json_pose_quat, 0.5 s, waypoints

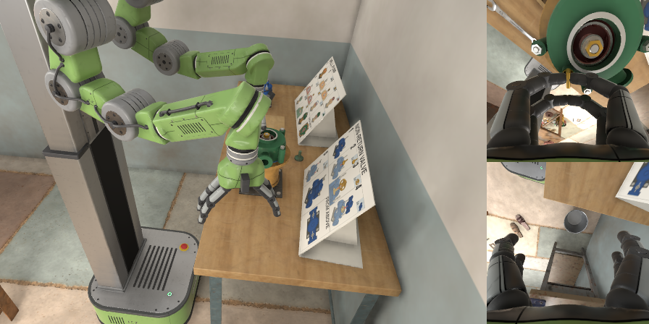R 445 -361 307, 0 -1 -100, 96 28 0, 126, tips 18 -82 142, 18 82 142, -18 82 142, -18 -82 142. L 429 73 228, -6 -5 -100, 68 -73 0, 1, tips 19 8 130, 18 -9 131, -18 -5 129, -18 5 129. Base. Camera 483 -854 836, -5 78 -62, 99 11 5
{"right": {"position": [0.445, -0.361, 0.307], "rotation": [0.002, 0.602, 0.799, -0.004], "gripper": 0.126, "thumb": [0.018, -0.082, 0.142], "index": [0.018, 0.082, 0.142], "middle": [-0.018, 0.082, 0.142], "ring": [-0.018, -0.082, 0.142]}, "left": {"position": [0.429, 0.073, 0.228], "rotation": [0.012, 0.931, 0.364, -0.035], "gripper": 0.001, "thumb": [0.019, 0.008, 0.130], "index": [0.018, -0.009, 0.131], "middle": [-0.018, -0.005, 0.129], "ring": [-0.018, 0.005, 0.129]}, "base": [0.000, 0.000, 0.000]}

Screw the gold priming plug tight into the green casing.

{"right": {"position": [0.445, -0.360, 0.307], "rotation": [0.003, 0.605, 0.796, -0.004], "thumb": [0.018, -0.083, 0.141]}, "left": {"position": [0.426, 0.081, 0.228], "rotation": [0.005, 0.989, 0.142, -0.037], "thumb": [0.019, -0.009, 0.118], "index": [0.018, 0.017, 0.110], "middle": [-0.018, 0.017, 0.111], "ring": [-0.018, -0.018, 0.110]}}
